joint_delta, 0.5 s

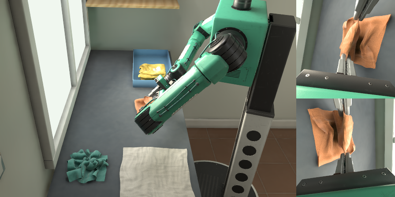R joints 39 49 -95 118 -15 -43 -9, 448 -108 829, 63 45 -63, 57 28 77, 2. L joints 42 19 -106 112 -15 -96 30, 414 3 834, 79 0 -62, -60 -27 -76, 2. Torso joints 755. Base. Camera 74 1309 1782, 22 -80 -55, -96 -29 3

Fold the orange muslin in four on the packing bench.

R446498527466402535555498 L489483475461463490515498 T501 B500500500
